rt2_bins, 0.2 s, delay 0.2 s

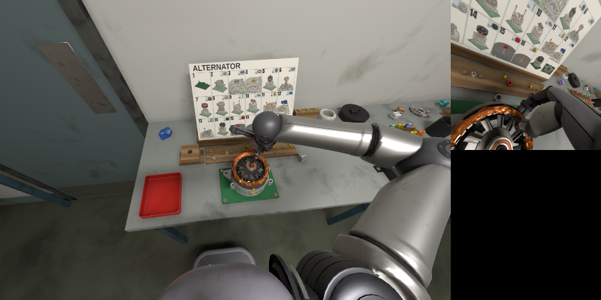R 435 -156 139, -19 16 -97, 76 -60 -25, 11, tips 14 25 104, 20 48 105, 6 50 105, -8 36 47. Base. Head -6 54. Camera 125 -10 618, 58 -6 -81, -10 -100 0

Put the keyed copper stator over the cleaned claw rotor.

0 128 128 126 129 128 128 255 128 128 128 128 128 128 128 128 128 128 128 128 128 128 128 128 128
